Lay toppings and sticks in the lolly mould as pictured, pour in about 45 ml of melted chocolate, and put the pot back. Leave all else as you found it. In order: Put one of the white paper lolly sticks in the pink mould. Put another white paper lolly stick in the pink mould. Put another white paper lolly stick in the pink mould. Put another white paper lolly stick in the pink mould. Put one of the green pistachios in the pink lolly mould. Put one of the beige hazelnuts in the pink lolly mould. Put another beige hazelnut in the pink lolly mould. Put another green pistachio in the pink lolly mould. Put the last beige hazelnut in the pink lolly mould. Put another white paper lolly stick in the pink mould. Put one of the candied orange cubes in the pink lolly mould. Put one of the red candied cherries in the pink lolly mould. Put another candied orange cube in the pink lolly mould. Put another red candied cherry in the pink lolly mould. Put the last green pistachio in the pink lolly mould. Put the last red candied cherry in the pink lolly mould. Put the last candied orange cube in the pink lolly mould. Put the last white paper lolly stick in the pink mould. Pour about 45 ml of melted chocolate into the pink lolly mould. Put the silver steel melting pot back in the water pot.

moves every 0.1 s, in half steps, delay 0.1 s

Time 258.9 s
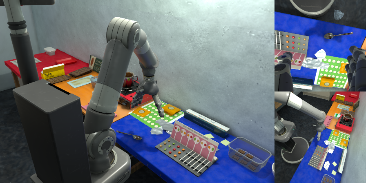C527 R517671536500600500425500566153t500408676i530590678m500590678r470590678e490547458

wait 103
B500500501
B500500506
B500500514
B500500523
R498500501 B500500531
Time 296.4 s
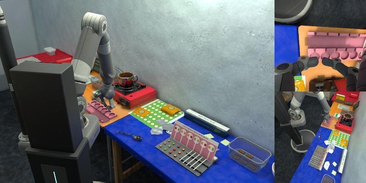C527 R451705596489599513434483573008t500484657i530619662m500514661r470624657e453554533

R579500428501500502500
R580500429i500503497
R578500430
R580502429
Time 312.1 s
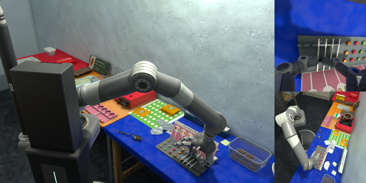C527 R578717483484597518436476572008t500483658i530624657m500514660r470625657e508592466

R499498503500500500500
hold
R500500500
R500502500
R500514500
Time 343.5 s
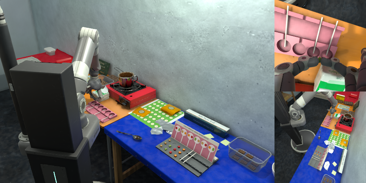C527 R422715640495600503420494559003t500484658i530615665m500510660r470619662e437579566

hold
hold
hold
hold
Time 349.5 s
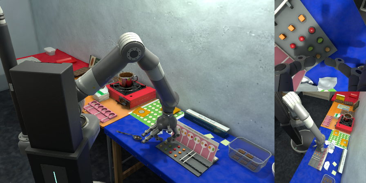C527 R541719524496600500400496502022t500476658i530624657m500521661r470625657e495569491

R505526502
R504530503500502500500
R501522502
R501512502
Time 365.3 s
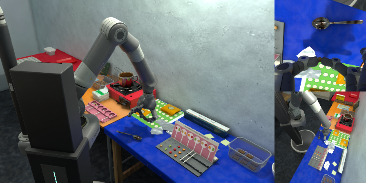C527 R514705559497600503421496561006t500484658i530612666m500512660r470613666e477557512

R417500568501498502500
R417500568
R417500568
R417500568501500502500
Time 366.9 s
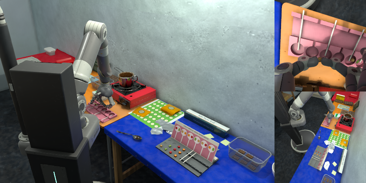C527 R444715615495600503420494560006t500484658i530612666m500512660r470613666e449567552

hold
R500500500
hold
R500502500
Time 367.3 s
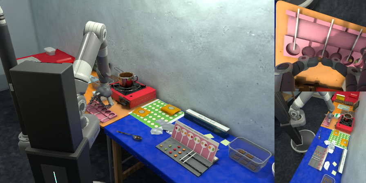C527 R443716616495600504420494560006t500484658i530612666m500512660r470613666e449569554

R500512500
R499522498
R499524498
R500522500
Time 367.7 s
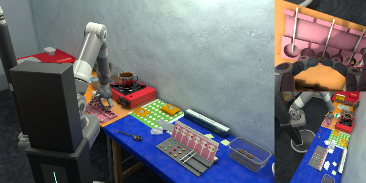C527 R443720616495600504420494560006t500484658i530612666m500512660r470613666e449570555

hold
Rt500501500
Rm500499500
R502500499t500499500m500501500
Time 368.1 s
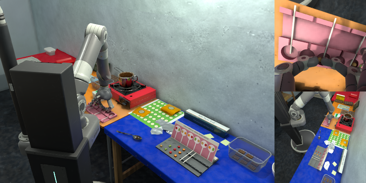C527 R443722616495600504420493560006t500483658i530612666m500512660r470613666e449572557

Rt500498500m500503500
R500500500t500496500m500504500
Rt500495500i500505497m500507500r500505497
Ri500508494r500508494
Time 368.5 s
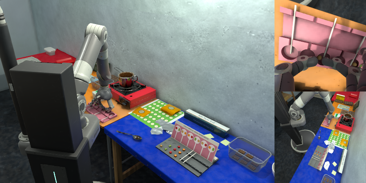C527 R443722616495600504420493560011t500481658i530613666m500515660r470613666e449572557

Ri500509494r500508493
Ri500507495r500505495
Ri500504496r500503497
Ri500502498r500506494
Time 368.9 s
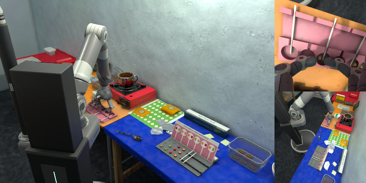C527 R443722616495600504420493560018t500478658i530623658m500520660r470618663e449572557

Ri500502498
Ri500505496r500507494
hold
Ri500502498r500503497
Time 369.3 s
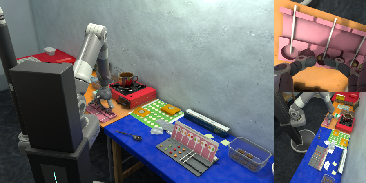C527 R443722616495600504420493560019t500478658i530624658m500520660r470620661e449572557

R500498500r500504496
R503482496
R509464491t500499500m500502500r500503497
R528456469500502500500r500503497
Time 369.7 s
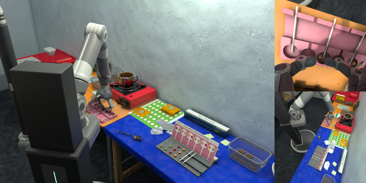C527 R444719616495600504420493560019t500478658i530625657m500520660r470621661e449571556

R547456449500506500500
R561458436500510500500r500503497
R568462428498510501500r500503497
R573472424498512501500r500503497
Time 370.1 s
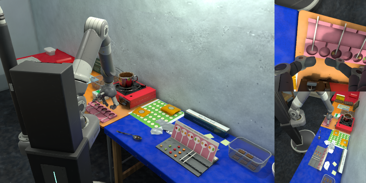C527 R454709604495600505423493564021t500477658i530625657m500522660r470618663e452562545

R572482422498516501500r500507494
R573490421497520499500
R574494423497524499500r500508493
R576498422497522499500r500503497
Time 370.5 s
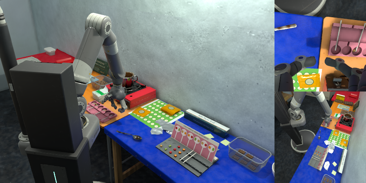C527 R471706587496600505432494573022t500477658i530625657m500522660r470623659e457555532

R575500420498520501500
R573500419498520501500
R573500421497522499500
R573500421497522499500
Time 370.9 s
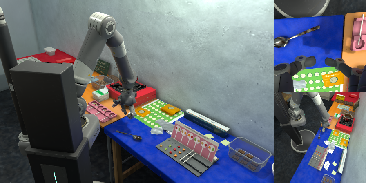C527 R487705569496600505445494583022t500477658i530625657m500522660r470624657e463553522

R576500422499520498500
R575500420499520498500
R573500421497520499500
R573500421497520499500
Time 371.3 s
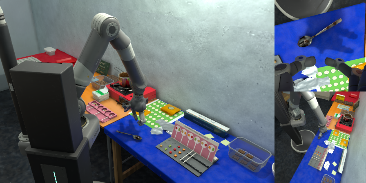C527 R504706551497600505460495591022t500477658i530625657m500522660r470625657e468552513

R576502422499522498500
R573508421497524499500
R572514422497524499500
R573522424499518498500
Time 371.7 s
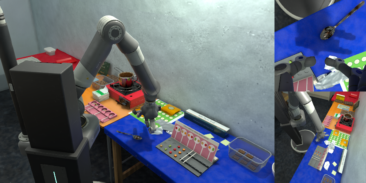C527 R521707534498600504476496597022t500477658i530625657m500522660r470625657e474554506

R571530425499510498500
R566538429499508498500
R561542436499508498500
R546534452499506498500
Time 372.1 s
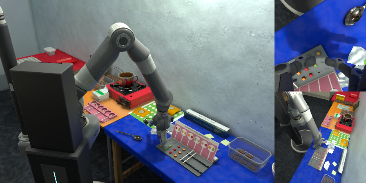C527 R536714518499600504484496599022t500477658i530625657m500522660r470625657e485560499

R528522471
R512510488499502498500
R505502496
hold
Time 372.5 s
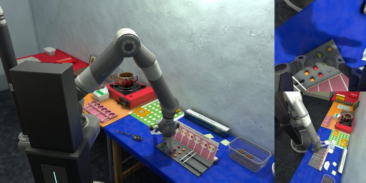C527 R542718512499600504487496599022t500477658i530625657m500522660r470625657e491566496

hold
R497514499
R497528499
R500530500
R500522500500498500500
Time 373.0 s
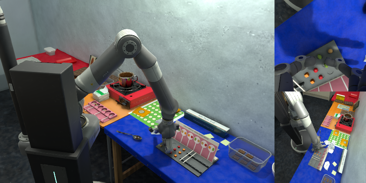C527 R541722512500600503487497599022t500477658i530625657m500522660r470625657e493567496

hold
R500502500
R500500500
Rt500505500m500494500
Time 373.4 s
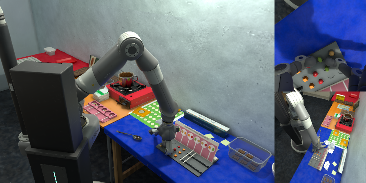C527 R541724512500600503486497599022t500477658i530625657m500522660r470625657e495569496

hold
hold
Rt500504500m500494500
Rm500494500
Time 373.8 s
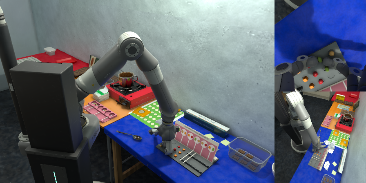C527 R541725512500600503486497599012t500481658i530625657m500516660r470625657e495569496

Rt500503500m500494500
Rt500504500m500494500
Rt500500499m500499499
Rt500500499i500496503m500497498r500496503
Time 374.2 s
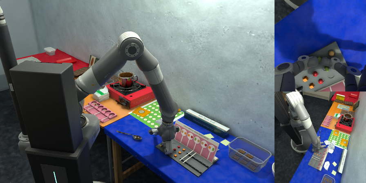C527 R541724512500600503486497599004t500484659i530625657m500511661r470625657e495569496

Rt500500498i500494505r500493506
Rt500502499i500493506m500497499r500493506
Ri500494505r500494505
R500496500i500495504r500495504
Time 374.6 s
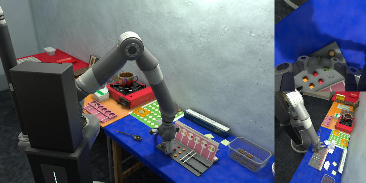C527 R541725512500600503486497599004t500483658i530618662m500510660r470618662e495569496

R500488500
R500480500i500497502r500497502
R500474500
R500472500
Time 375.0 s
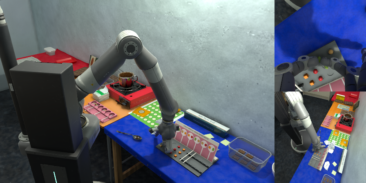C527 R541721512500600503486497599003t500484658i530614666m500510661r470613666e493568496

R500474500e482484504
R498482501
hold
R500498500
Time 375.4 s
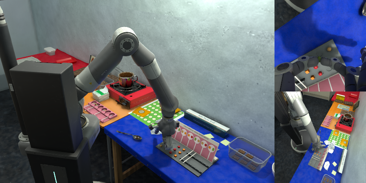C527 R541716512500600503486497599003t500484658i530613666m500510661r470613666e490564496

hold
hold
R488492512
R473482528500496500500
R457470549500494500500
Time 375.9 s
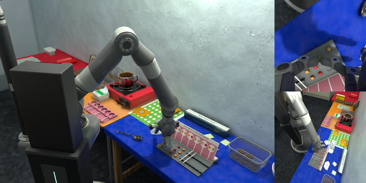C527 R540716513499600503486497599003t500484658i530613666m500510661r470613666e489564497

R443464562500492500500
R434466571500492500500
R428472573501492502500
R427480576501486502500
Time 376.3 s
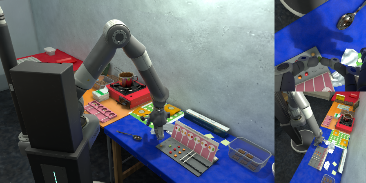C527 R528709526500600504481497598003t500484658i530613666m500510661r470613666e479557502

R427488579501478502500
R427494579501476502500
R427496579501478502500
R425500580501480502500
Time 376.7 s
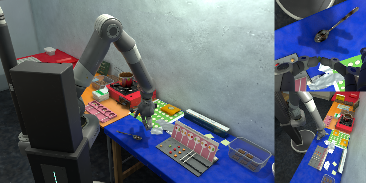C527 R512706543499600504467496594003t500484658i530613666m500510661r470613666e470553509

R427500579501482502500
R427500581501482502500
R427500579503480501500
R427500579503480501500
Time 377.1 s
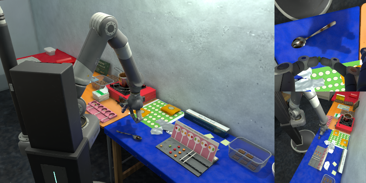C527 R496705561498600504453496588003t500484658i530613666m500510661r470613666e465552518

R427498579501482502500
R427500579501482502500
R427502579503480501500
R427500579503480501500
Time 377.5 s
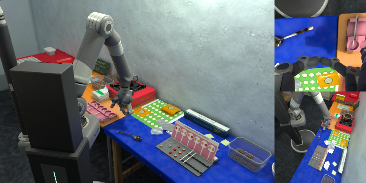C527 R479706578496600504441495580003t500484658i530613666m500510661r470613666e459554526

R427500579503480501500
R427506579503478501500
R427510579501476502500
R428518578501482502500
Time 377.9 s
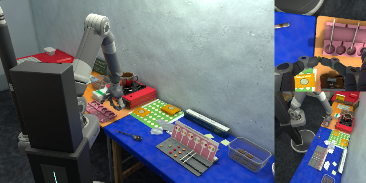C527 R463706596495600504429494570003t500484658i530613666m500510661r470613666e455557536

R429524575502490499500
R432530572502494499500
R439534564503494501500
R454528548503494501500
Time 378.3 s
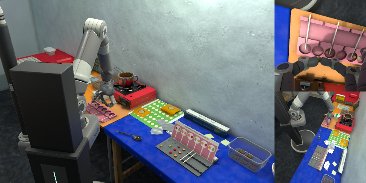C527 R447711613495600503422494562003t500484658i530613666m500510661r470613666e449565549

R471518531503494501500
R485508516
hold
hold
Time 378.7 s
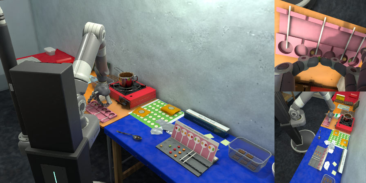C527 R439716621494600504420493559003t500484658i530613666m500510661r470613666e447570556

hold
R500514500
R500524500
R499526498
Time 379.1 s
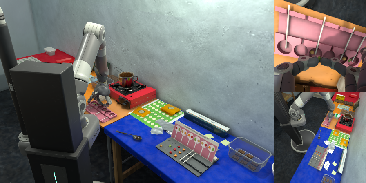C527 R439717621494600505420493559003t500484658i530613666m500510661r470613666e447571556

R499520498
R499512498
hold
Rt500501500m500499500
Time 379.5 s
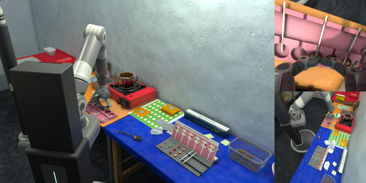C527 R439722621494600504420493559003t500484658i530613666m500510661r470613666e447573559

Rt500499500m500501500
Rt500497500m500502500
Rt500496500m500504500
Rt500493500i500504497m500509500r500504497
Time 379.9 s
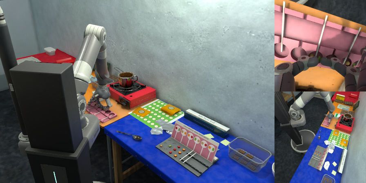C527 R439722621494600505420493559005t500483658i530613666m500511661r470613666e447573559

Rt500496500i500508494r500508494
Ri500509493r500509493
Ri500507494r500507494
Ri500504496r500505496
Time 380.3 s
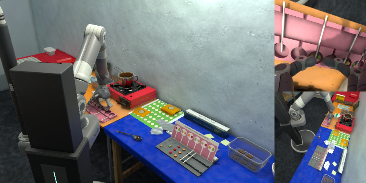C527 R439721621494600505420493559018t500478658i530620661m500519661r470620661e447573559

Ri500503498
hold
Ri500501499m500500499
hold
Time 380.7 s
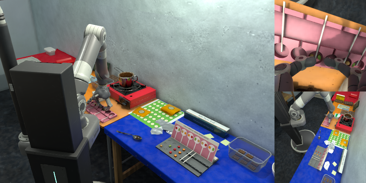C527 R439721621494600505420493559019t500478658i530625657m500520661r470625657e447573559

hold
R504482498
R509464491t500499500m500502500
R527456472
R546458452
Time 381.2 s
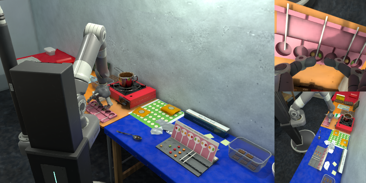C527 R440718620494600505420493559019t500478658i530624657m500520660r470625657e448570556

R559460437497500499500
R566462429
R569470426
R573480424
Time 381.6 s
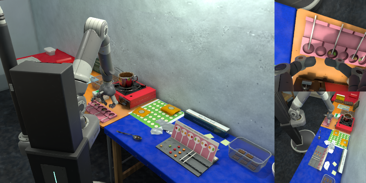C527 R452709607495600504419493559021t500477658i530624657m500521660r470625657e453561544

R574490423
R572494422
R572498422497498499500
R572500422
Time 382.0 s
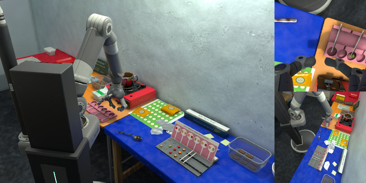C527 R468705590495600504419493559021t500477658i530624657m500521660r470625657e459556531

R573500424
R573500424499500498500
R572500422
R573500421
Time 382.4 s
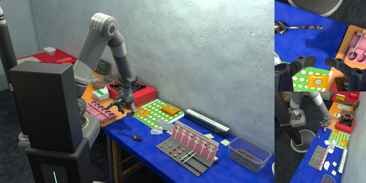C527 R484705572495600504419494558021t500477658i530624657m500521660r470625657e465554521

R573500421497498499500
R573500424
R573500424
R572502422499500498500
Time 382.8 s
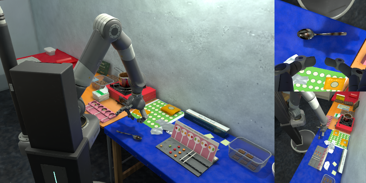C527 R501705555496600503418495557021t500477658i530624657m500521660r470625657e471553510

R572508422
R573516424
R571524425497500499500
R569530426
